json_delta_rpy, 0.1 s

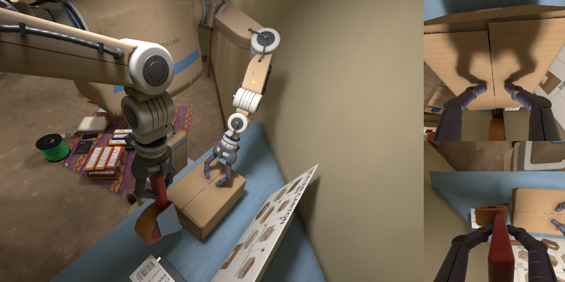R 326 -279 312, -1 -11 -99, 6 99 -11, 15, tips 0 -6 144, 0 26 146. L 352 -58 145, -3 -47 -88, 100 -9 1, 30, tips 0 26 145, 0 -21 145. Base. Camera 561 -408 741, -39 60 -70, 80 60 7

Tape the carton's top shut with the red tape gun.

{"right": {"position": {"x": -0.3, "y": -0.3, "z": 0.0}, "grip": 0.00}, "left": {"grip": 0.30}}
